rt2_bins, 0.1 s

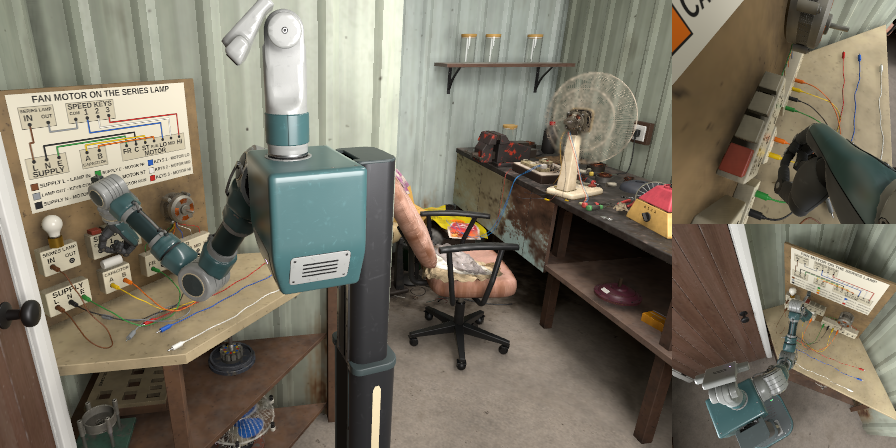R 434 -557 977, 57 -12 -81, -75 -47 -46, 0, tips 18 40 106, 19 51 108, 7 43 70, -10 40 62, -22 39 56. Base. Camera 248 788 1520, -31 -88 -35, -94 34 0

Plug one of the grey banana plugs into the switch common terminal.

0 121 135 134 117 130 136 255 128 128 128 128 128 128 128 128 128 128 129 127 129 129 127 128 128 128
